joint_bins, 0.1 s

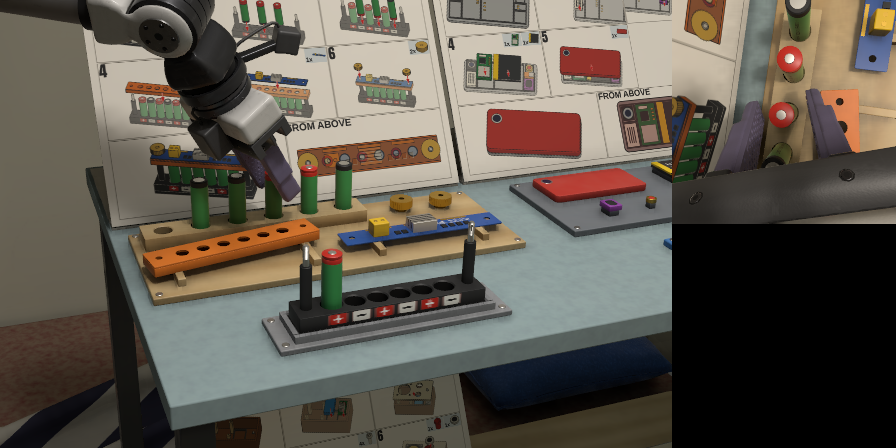R joints -78 96 92 122 111 67 -58, 746 137 62, 50 7 -86, 14 -99 0, 37. Torso joints 616. Base. Camera 297 -695 438, 49 77 -41, 85 -53 1

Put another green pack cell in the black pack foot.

128 128 128 128 128 128 128 0 128 128 128 128
